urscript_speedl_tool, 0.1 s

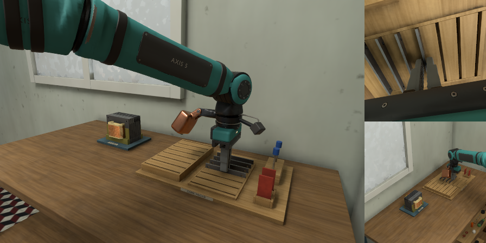R 128 288 566, 0 100 0, -50 0 -87, 8. Camera 324, 0 27 96, 100 -1 0

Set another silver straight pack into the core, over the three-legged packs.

speedl(in_tool([0.000, 0.000, 0.000, 0.00, 0.00, 0.00]), a=5)
rq_move(255)
